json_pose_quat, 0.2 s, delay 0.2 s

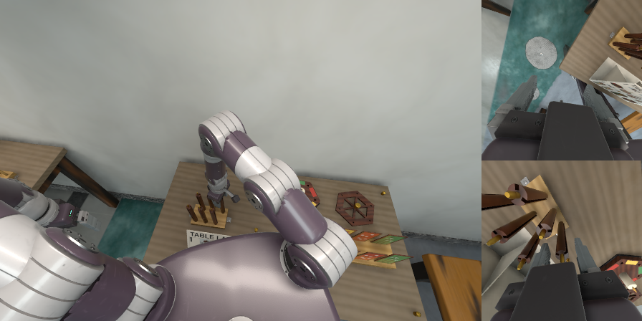R 390 -4 176, 1 0 -100, 77 -64 1, 50. L 280 421 406, -1 -1 -100, 0 -100 1, 94. Base. Camera 13 -12 1021, 55 -12 -83, -21 -98 0
{"right": {"position": [0.390, -0.004, 0.176], "rotation": [0.001, 0.904, 0.426, 0.004], "gripper": 0.050}, "left": {"position": [0.280, 0.421, 0.406], "rotation": [0.003, 1.000, 0.000, -0.004], "gripper": 0.094}, "base": [0.000, 0.000, 0.000]}

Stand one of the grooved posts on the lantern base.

{"right": {"position": [0.390, -0.003, 0.163], "rotation": [0.001, 0.904, 0.428, 0.007]}}
